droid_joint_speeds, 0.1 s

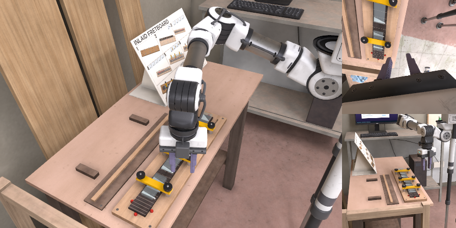R joints -11 110 -90 102 -70 86 172, 459 445 165, 0 0 -100, -86 -51 -1, 39. Torso joints 618. Base. Camera 175 887 753, 46 -64 -62, -82 -57 -2

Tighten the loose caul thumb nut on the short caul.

[0.00, 0.00, 0.00, 0.00, 0.00, 0.00, 0.00, 0.65, 0.000, 0.000, 0.000, 0.00]
